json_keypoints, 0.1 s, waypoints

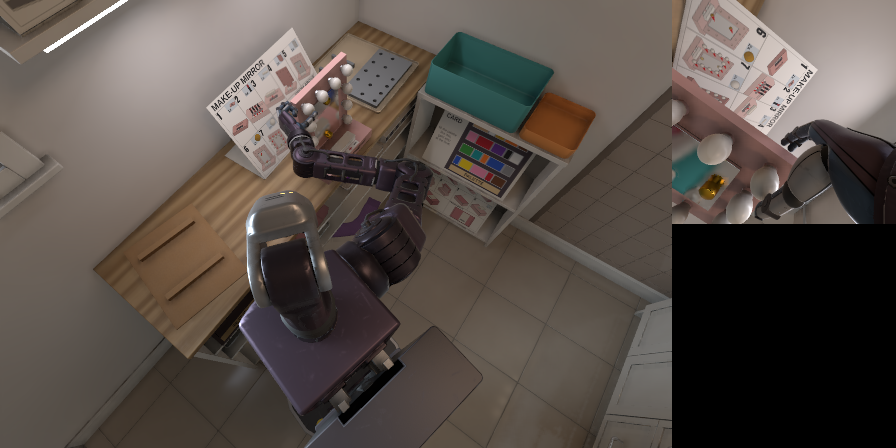R 571 -340 1086, 47 -88 -12, 88 47 3, 72, tips 12 -3 105, 20 82 106, 6 81 105, -9 34 55, -18 33 50. Base. Camera -49 16 1817, 35 -25 -90, -64 -76 -4
{"arm": {"points": [515.3, -235.2, 1100.4, 530.9, -361.8, 1085.1, 612.0, -318.8, 1087.4], "thumb": [12.2, -3.0, 104.9], "index": [20.2, 81.7, 105.7], "middle": [5.6, 81.3, 105.1], "ring": [-8.5, 34.1, 55.3], "little": [-18.0, 32.8, 49.6]}, "base": [0.0, 0.0, 0.000]}

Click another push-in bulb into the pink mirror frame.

{"arm": {"points": [514.3, -229.7, 1127.1, 528.8, -352.3, 1091.6, 610.2, -310.1, 1097.8], "thumb": [11.9, -2.7, 104.9], "index": [20.3, 82.1, 106.1], "middle": [5.6, 82.2, 105.5], "ring": [-8.9, 34.5, 55.4], "little": [-17.5, 32.9, 49.0]}, "base": [0.0, 0.6, 0.000]}
